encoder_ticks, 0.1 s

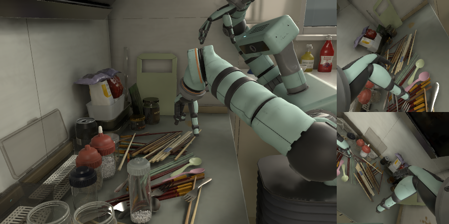R joints 164 48 -63 91 -138 152 -160, 404 -9 362, 0 0 -100, 100 0 0, 81, tips 13 -10 103, 18 89 104, 3 90 105. L joints 94 100 -36 120 144 -86 24, 485 232 154, -2 -1 -100, -60 80 0, 61, tips 13 11 103, 13 -89 104, 5 -37 63. Torso joints 56. Camera 422 949 417, 14 -95 -29, -99 -14 -2
3911,2591,1327,3082,480,3776,222,81,13,-10,103,18,89,104,3,90,105,3117,3190,1641,3409,3691,1072,2322,61,13,11,103,13,-89,104,5,-37,63,56

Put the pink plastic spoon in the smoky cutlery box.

3910,2591,1328,3082,480,3776,223,81,13,-10,103,18,89,104,3,90,105,3170,3187,1578,3410,3691,1090,2295,61,13,10,103,14,-89,104,5,-37,63,56
